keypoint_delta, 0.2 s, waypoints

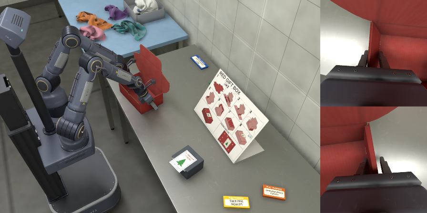R -83 1324 1266, 44 90 2, 49 -22 -85, 37. L -222 1311 1462, 27 94 22, 59 2 -81, 31. Base. Camera 2127, -2 72 69, 100 3 0

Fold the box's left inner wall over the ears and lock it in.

R499509499502499506505496498 L497509498492500531479484536
